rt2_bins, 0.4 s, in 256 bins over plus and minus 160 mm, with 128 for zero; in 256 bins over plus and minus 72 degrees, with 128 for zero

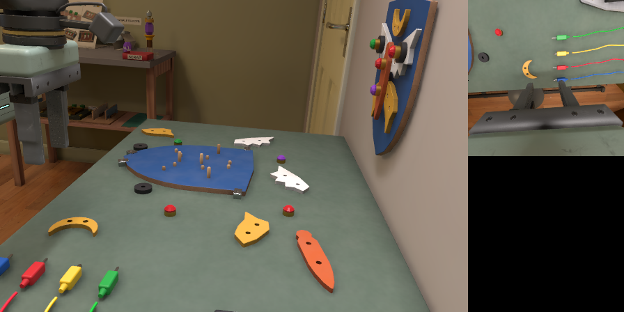R 463 -264 155, 0 0 -100, 2 -100 0, 49. Camera 727 -701 332, -7 93 -36, 99 10 6

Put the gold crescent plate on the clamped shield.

0 126 175 61 128 128 130 172
